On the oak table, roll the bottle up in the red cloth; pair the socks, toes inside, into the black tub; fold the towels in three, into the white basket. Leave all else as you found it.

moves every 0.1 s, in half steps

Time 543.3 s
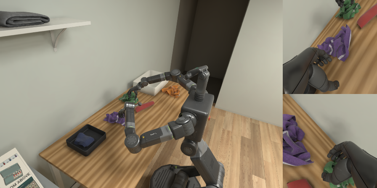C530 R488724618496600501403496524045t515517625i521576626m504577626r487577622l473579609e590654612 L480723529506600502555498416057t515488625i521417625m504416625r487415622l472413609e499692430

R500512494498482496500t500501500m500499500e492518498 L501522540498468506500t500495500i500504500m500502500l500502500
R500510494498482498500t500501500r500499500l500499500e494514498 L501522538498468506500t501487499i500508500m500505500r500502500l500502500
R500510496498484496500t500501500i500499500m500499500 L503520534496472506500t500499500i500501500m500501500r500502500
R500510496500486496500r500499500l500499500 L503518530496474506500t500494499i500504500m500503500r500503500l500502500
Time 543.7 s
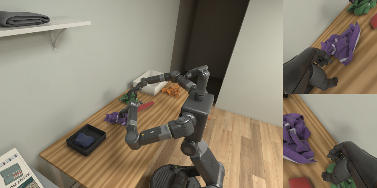C530 R488726617498600500401498514043t515518625i521575626m504576626r487576622l473578609e589657612 L480727535503600501569499428045t516481624i521423625m504419625r487417622l472416609e499695439

R500508496500488496500t500501500i500499500m500499500r500499500l500499500 L503514526498478504500t499506500i500497500m500501500r500502500
R502506496500490498500 L500510522500482504500m500501500
R502502496 L502506512500490502500
R502500498500498500500 L502502504500496502500
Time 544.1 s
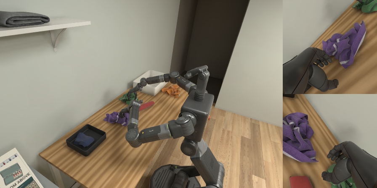C530 R488728617500600500400500507041t515518625i521575626m504575626r487575622l472577609e588660612 L480730540500600500577500437051t515486624i521420625m504420625r487419622l472417609e500697446

hold
L500498496
hold
hold
hold
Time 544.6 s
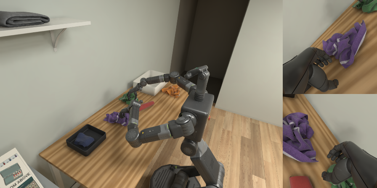C530 R488728617500600500400500507041t515519625i521575626m504575626r487575622l472577609e588660612 L480730540500600500578500437051t515486624i521420625m504420625r487419622l472417609e500697446

R500498496 L500498496
hold
L500498496
hold
R502496498
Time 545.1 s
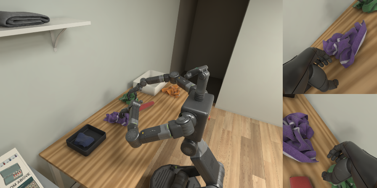C530 R488728616500600500400500507041t515519625i521574626m504575626r487575622l472577609e588660611 L479730539500600500578500437051t515486624i521420625m504420625r487419622l472417609e500697445

hold
R498504496500496500500t500503499i500498499m500498499r500498500l500498500 L500504504500498500500t500497500i500501500m500501500r500502500l500502500
R492518496500492500500t500509498i500495499m500497499 L498516514500496500500t501491499i500505500m500502500e500502516
R484534492500484502500t500502500i500499500m500499500r500497500l500497500 L497532526500494502500t500498500i500501500m500501500r500503500l500503500
R478544492500480504500t501510499i500495500m500497500 L495540536502492504500t501488498i500507499m500504499
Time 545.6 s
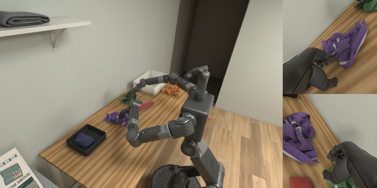C530 R486731616500600500400500502033t515524624i521571625m504573625r487573622l472575609e586664611 L479733542500600500579500439044t515481624i521423625m504421625r487421622l472419609e500697448

R474552491500478504500t500499501i500500501m500499501r500498500 L495548542502490504500t500501500i500502500m500502500r500502500
R476554493500480504500t500506499i500496500m500498500l500499500 L495550540502490502500t500496500i500503500r500503500l500502500
R480554492500482504500t501514496i500492498m500495498r500498500l500497500 L497548534502490502500t501488498i499507499m500504500r500504500l500504500
R486548494500486502500t500501500i500498500m500499500r500498500 L499544526502492502500t500501501i500501500m500504500
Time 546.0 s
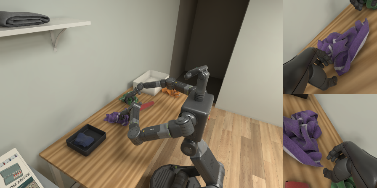C530 R481741615498600499401497490028t515527624i521569625m504571625r487571622l472574609e580675606 L478742549498600501582502443038t515478624i521426625m504423625r487424622l472421609e503702456

R492542494502490502500t499495501i500502500m500499500 L500538516t500493499i500505500
R496534494i500504501 L500534506t499508502i500497501
R500530496 L500530498
R502528498500500500500 L502526498
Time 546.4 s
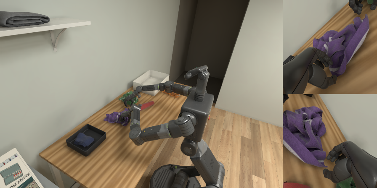C530 R480749614497600499401496484028t515526624i521569625m504569625r487569622l472571609e577681602 L477749552498600501584503446032t515475624i521429625m504427625r487426622l472424609e505705458

R502526498 L502524498t500503500
R502526498 L502524498
R502524498 L500522498e504504502
R502520498 L500520498e502502502
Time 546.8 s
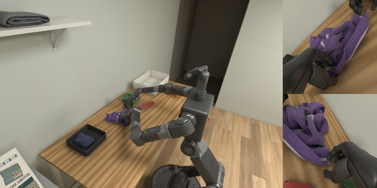C530 R480755614497600499401497484029t515525624i521569625m504569625r487569622l472571609e576685600 L478755552498600501584503445037t515479625i521427626m504427625r487426622l472424609e507707458

R502516496 L500516498
R502514498 L502514498
R502510498 L502510498
hold
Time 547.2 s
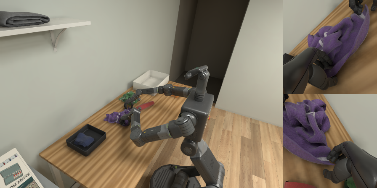C530 R479758614496600499401496484029t515525624i521568625m504569625r487569622l472571609e575687598 L477758552497600502584503445037t515479625i521427626m504427625r487426622l472424609e507708458

hold
Lm500499501
hold
Ri500501500 Li501500500
Ri501501501
Rr500499500l500499500 Lt500499500i501502500m500500501r500501500l500501500
Rt501504500i500499500r500495500l500495500 Lt500496500i500502500m500501500r500507500l500506500
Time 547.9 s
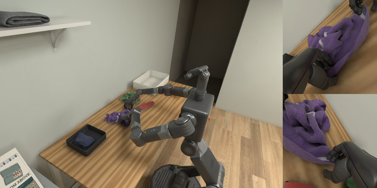C530 R479758614496600499401496484029t515525624i521568625m504569625r487569622l472571609e575687598 L477758552497600502584503446037t515479624i521427625m504427625r487426622l472424609e507708458

Rt500499500r500498500l500498500 Lt500499500i500501500r500503500l500502500
Rt501502500i500498500r500497500l500497500 Lt500496500i499502500m500501500r500505500l500504500
Rt501513496i499492498m500496499r500497500l500497500 L502502498t501486497i499508498m500504499r500503500l500504500
Rt503527491i499485496m500492498 Lt502476493i499513497m500507498
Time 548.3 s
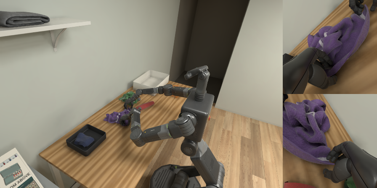C530 R479758614496600499401496484024t515529624i521566625m504569625r487565622l472567609e575687598 L477758552497600502584504445030t515474624i521429625m504429625r487432622l472429609e507708458

Rt500497501i500501501m500500501r500501500l500501500 Lt502477492i500514496m500508498r500503500l500504500
Rt499494503i500503502m500501501r500501500l500501500 Lt501490497i500507499r500503500l500503500
Rt500499501i500500501m500499500r500497500l500497500 Lt500501501i500502500m500503501r500504500l500504500
Rt501513496i500495499m500495499r500495500 Lt499503502i500501501m500501501r500502500l500502500
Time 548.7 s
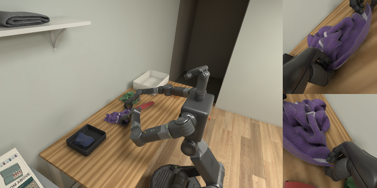C530 R480758614496600499401496484015t515533623i520561624m504566625r487564622l472566609e575687598 L477758552497600501584503445007t517459620i521438624m504435624r487436622l472434609e507708458

Rt501513496r500495500l501495500 Lt498513505i500495502m500498502r500498500l501498500
Rm500496499r500497500 Lt498514504i500496502m500499501
Ri500496499r500498500l500497500 Lt499510503r500499500l500499500
Rt500508497i500494498m500497499r500498500 Lt500499500i500499501r500504500l500504500
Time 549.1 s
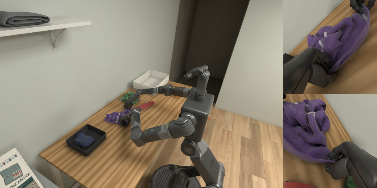C530 R480758614496600499401496484003t516542621i521559624m504561624r487559622l473561609e575687598 L478758552497600502584503445021t515472625i521437625m504435625r487434622l473433609e507708458

Rt500507498 Lt501489498i500502499m500501500r500505500l500505500
Rt500506498i500495498m500499500 Lt501484495i500505498m500502499
Ri500495499r500499500l500499500 Lt501488496r500503500l500502500
Rt500510496i500492498m500498500r500499500 Lt502485495i500507498m500504499
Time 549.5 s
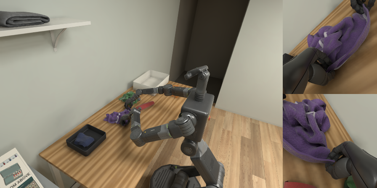C530 R480758614496600499401496484002t517543621i521559624m504559623r487558622l472560609e575687598 L477758552497600502584503445007t516460622i521439624m504436624r487439622l473438609e507708458

Rt500511496 Lt503479491i500512496m501506498
Rt502521490i499485495m500495499r500499500 Lt504470483i499518493m501509497
Rt502523488i499484494m500495498r500499500l500499500 Lt504470482i499519492m501510497r500501500l500501500
Rt503527485i499481492m501494497r500498500l500498500 Lt504470482i499520492
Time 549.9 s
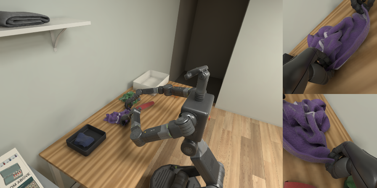C530 R479758614496600499401496484000t517544621i521558625m504555623r487557622l472559609e575687598 L477758552497600502584503445002t516456621i521439624m504438623r487440622l472438609e507708458

Rm501495498r500498500 L500500498r500501500l500502500
Rt503529483i498479491m500495499r500498500l501498500 Lt504469481i499521491m500510496r500502500
Rt503530482i497478491m500496499r500498500 Li498522491l500502500
Rt503531481i496477490m500496499r500498500l500498500
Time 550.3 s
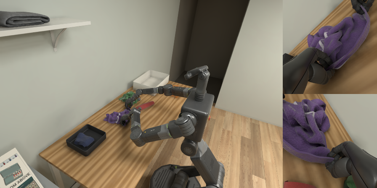C530 R480758614496600499401496484000t517546621i522559625m504550621r487554622l473556609e575687598 L477758552497600502584503446002t517456621i523439624m504439624r487442622l472440609e507708458

Ri497476490r500498500l500498500 Lm500510496r500502500
R502502500t506531480i500475489m500497499l500498500 Lt504468480l500501500
Ri497474489r500498500l500498500 Li498522491m500510496
Rt505530481m500497499
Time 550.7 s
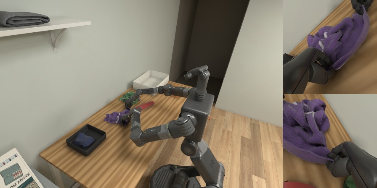C530 R479758614496600499401496484000t516548620i523559625m504548621r487552622l472554609e575687598 L477758552497600502584503445001t517456621i523440625m504439624r487443622l472441609e507708458

Lm501511496
Rt505531480i497474488r500499500l500499500 Lt503467480i494522491r500502499l500501500
Rr500499500l500499500
hold
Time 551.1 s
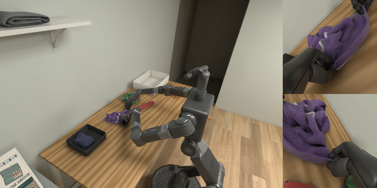C530 R479758614496600499401496484000t515548621i521559626m504548621r487551622l472553609e575687598 L477758552497600502584503445001t516456622i520439625m505441624r487444621l472442609e507708458

Ri498473488 Li500524490m500510496
Lt505467479
hold
Rm501497499 Lr500501500l500501500
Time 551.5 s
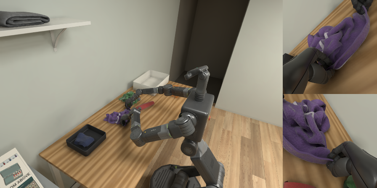C530 R479758614496600499401496484000t515548621i522558626m505547621r487550622l472552609e575687598 L477758552497600502584503446001t517456622i521439625m504441624r487445621l472443609e507708458

Rt506532480l500499500 Lt504466479
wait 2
Rr500499500 Li499525489
hold
R502496496500502498500 L500494498
R502484494e500480506 L496482496500498498500
R500470492500504498500t506532479e502470512 L492466494500496498500
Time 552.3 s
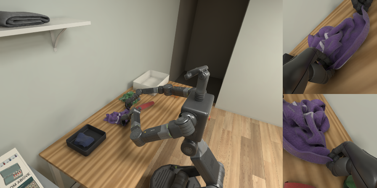C530 R479757614497600499401497485000t515548621i522559626m505548622r487549622l472551609e575686599 L477757552498600501584503446001t517456622i521439625m504441624r487445621l472444609e507707458

R498454492502506498500i497472487 L490452492500494498500m501511496
R498446492502508496500 L490446490498494498500
R496440490500508496500 L488442490498494498500
R496436490500510498500 L486438488498494498500m500511495
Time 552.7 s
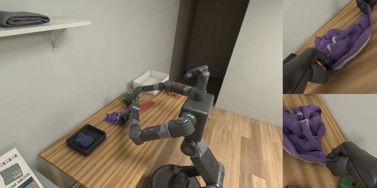C530 R479748613499600499401499490000t515548621i522559626m505548622r487549622l472551609e576678601 L475748551499600500586501449001t517456622i521439625m505441625r487445621l472444609e505703458

R496436490500510498500 L484436488498494498500
R496432488500512500500 L482434488500494498500
R496430484500512500500 L480432486500494500500e482464498
R496428480500516502500e504438506 L476428483500492502500t504465479
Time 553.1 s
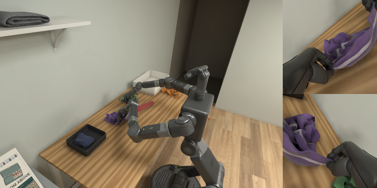C530 R477736611499600500400499497000t515548621i522559626m505548622r487549622l472551609e577669604 L471736549500600500588500453001t517456622i521440625m504441625r487445621l472444609e502698458

R496424478502518504500e504432504 L472424479500490504500
R495420476502520506500 L468420479502488506500l500501500
R495416474500522506500 L465416477502488508500i499526489r500501500
R495412472500522508500 L463412477504488508500m500512495
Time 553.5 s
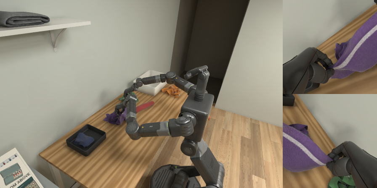C530 R476722607496600501401496510000t516548621i522559626m505548622r487549622l472551609e579656605 L465721545496600501591504459001t516456622i521439626m504441625r487446621l472444609e499691457

R495410472500522508500 L463412475504490508500t505465478
R495410472500522508500m500496498e504430484 L465410477504490508500
R495408474500522510500e504432482 L466408479502492508500
R496408478502520510500 L468408483502492508500r500501500
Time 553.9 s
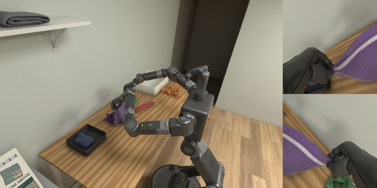C530 R475705602491600502403490524000t516549621i522559626m505547622r487549622l472551609e580643603 L458705541491600503593509465001t516456622i520439626m503441625r487446621l472444609e497683456

R498408482502518508500 L470408485504494508500
R500408486502514506500 L478408490504498508500
R500406488502512508500 L480406492504500508500e494450506
R500400488502510508500 L482402496502502508500e496446506
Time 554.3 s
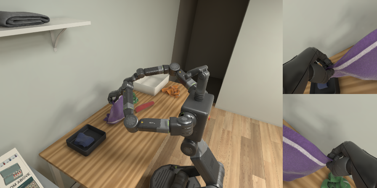C530 R474688600486599505407485534000t516549621i522559626m505547622r487549622l472551609e582634600 L452687539486599505593515467001t516456622i520439626m503441625r487447621l472444609e495674457

R500394488502510508500 L480396496502504510500e496440512
R502390490504510508500e505454474 L482392498504508508500i500527488
R502388492504510508500e505456474 L482388498504508508500
R502388492504508508500e503458472 L484388498504510508500
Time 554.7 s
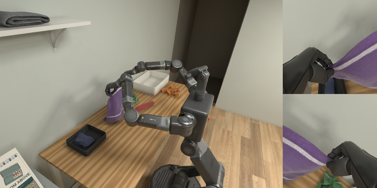C530 R473667598481598508410479539000t516549621i522559626m505547622r487549622l472551609e583625596 L448667539481598508591520464001t516456622i520439626m503441625r487447621l472444609e495663458

R502390492504508508500e499464472 L484390498504510510500l500501500
R502394494504508508500e497468470 L484394496504510510500
R502398492504508508500e495470470 L486396498504510508500
R502406494504506506500e493476470 L486404498502510508500
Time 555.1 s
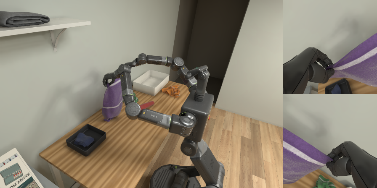C530 R473647597477597512414474543000t516549621i522559626m505547622r487549622l472551609e584618590 L444647539477597511587526459001t517455622i521439626m503441625r487447621l472445609e497652461

R502410494502506506500e491478468 L488410500502508508500
R502422494502504506500 L490422498502506506500
R502430494502504506500 L492432498504506506500
R502452496502504504500 L496452498
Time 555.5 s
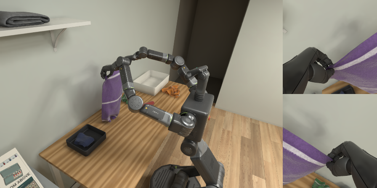C530 R473632596474595514416470546000t516549621i522559626m505547622r487549622l472551609e583614585 L441632539474595514584530455000t517455622i521439626m503441625r487447621l472445609e500642465

R502474498 L500474500
hold
hold
L502498498
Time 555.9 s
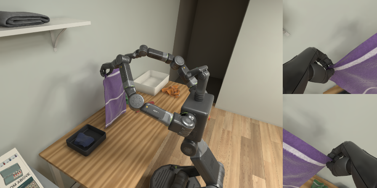C530 R472629596473595515417469546000t516549621i522559626m505547622r487549622l472551609e582614584 L441629539473595515583531454000t517455622i521439626m503441625r487447621l472445609e501640465

hold
hold
hold
R504498500 L504498498
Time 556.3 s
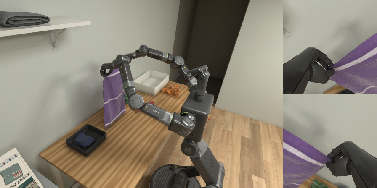C530 R472629596473595515417469546000t516549621i522559626m505547622r487549622l472551609e582614584 L441629539473595515583531454000t517455622i521439626m503441625r487447621l472445609e501640465

hold
R504498500
hold
hold
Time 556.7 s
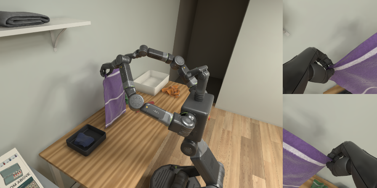C530 R473629596473595515417469546000t516549621i522559626m505547622r487549622l472551609e582614584 L441629539473595515583531454000t517455622i521439626m503441625r487447621l472445609e500641465

hold
hold
hold
hold
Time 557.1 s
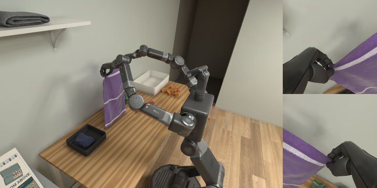C530 R473629596473595515417469546000t516549621i522559626m505547622r487549622l472551609e582614584 L441629539473595515583531454000t517455622i521439626m503441625r487447621l472445609e500641465

hold
hold
hold
hold
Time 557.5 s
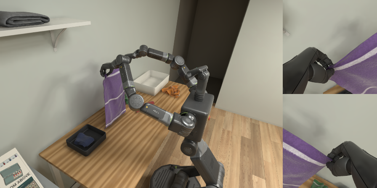C530 R473629596473595515417469546000t516549621i522559626m505547622r487549622l472551609e582614584 L441629539473595515583531454000t517455622i521439626m503441625r487447621l472445609e500641465

hold
hold
hold
hold
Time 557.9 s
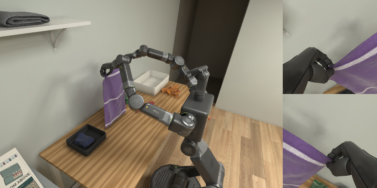C530 R473629596473595515417469546000t516549621i522559626m505547622r487549622l472551609e582614584 L441629539473595515583531454000t517455622i521439626m503441625r487447621l472445609e500640465

hold
hold
hold
hold
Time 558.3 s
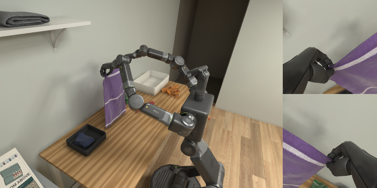C530 R473629596473595515417469546000t516549621i522559626m505547622r487549622l472551609e582614584 L441629539473595515583531454000t517455622i521439626m503441625r487447621l472445609e500641465

hold
R492494506504500506500 L492494506502502506500
R478490512506500514500 L478490512506502512500
R464488521510500520500 L464488521510500520500
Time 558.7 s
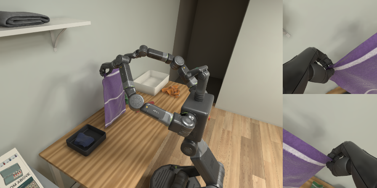C530 R471628598470594517418465546000t516549621i522559626m505547622r487549622l472551609e582614584 L439628540470594517582535454000t517455622i521439626m503441625r487447621l472445609e501641465

R455488525513500524500 L455486525513500524500
R449486527515500528500 L449486529515500528500
R447484529517500530500e474518489 L447484529517500530500
R447484529517500530500e470520485 L447484529517500530500m501513494
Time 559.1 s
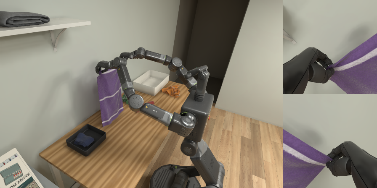C530 R460626603455586525425448542000t516549621i522559626m505547622r487549622l472551609e577618583 L429626546455586525575552458000t517455622i521438626m503441625r487447621l472445609e500643468

R449484529517500530500 L449484527517500530500
R453484525515500528500 L453486525515500528500
R459488523513500524500 L459488523513500524500
R468490517508500518500 L468490517510500518500
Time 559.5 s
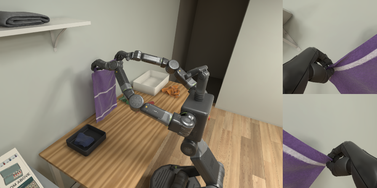C530 R450623609441574532435433536000t515549621i522559626m505547622r487549622l472551609e572622580 L418623551441574533564567464000t517454622i521438626m503441625r487447621l472445609e501645471

R482494512506500512500 L482494510506500512500
R496502502504500508500e492516504 L496502502
R510512496 L508512496502498504500
R520528492 L518526490
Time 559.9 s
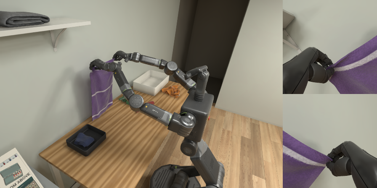C530 R447624610437569534439428534000t515549621i522559626m505547622r487549622l472551609e570625581 L416623553437570535561572466000t517454622i521438627m503441625r487447621l472445609e501647472

R526540489e529498539 L526538487
R530546483e529500541 L530546485
R532548481e529504539 L532548483
R534546483 L532548481e485542454
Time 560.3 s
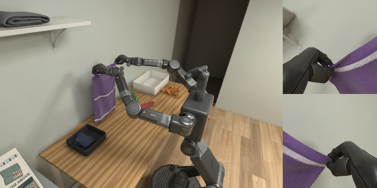C530 R452632608437569535440428533000t515549621i522559626m505547622r487549622l472551609e577624588 L420632550436569535560572467000t517454622i521438627m503441625r487447621l472445609e497656464

R536546483498500498500 L534544481500502498500
R538544479 L538544479498500496500
R539546477498500496500 L542546479
R543548477498500494500 L543546477498500496500
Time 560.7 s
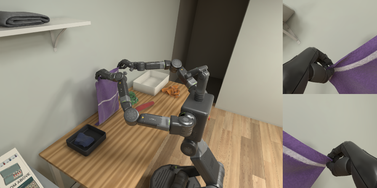C530 R458641604437570534439429534000t515549621i522559626m505547622r487549622l472551609e582624594 L427641547437570534561571466000t517454622i521438627m503441625r487447621l472445609e495663456

R547550475496500494500e526498521 L545548475498502494500
R549550473496500494500 L549550473496500492500
R551550471496500492500 L551550473496500492500
R553550473496500492500 L553550471496500492500
